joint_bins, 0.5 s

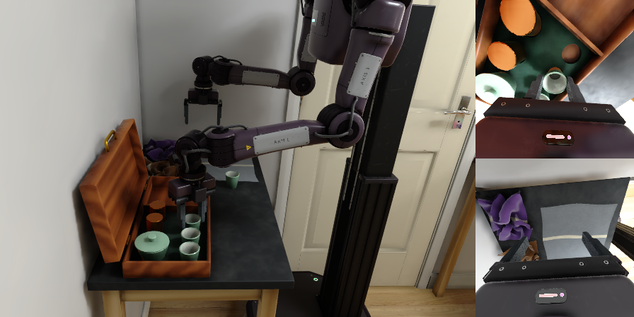R joints 1 4 0 97 29 -99 60, 449 -285 148, 0 0 -100, -100 0 0, 110. L joints 6 4 3 77 -26 -82 -37, 474 241 55, 0 0 -100, -87 -50 0, 46. Torso joints 945. Base. Camera 454 1040 600, -10 -90 -41, -99 8 6

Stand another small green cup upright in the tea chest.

128 128 128 128 128 128 128 255 128 128 127 127 128 129 128 96 128 128 128 128
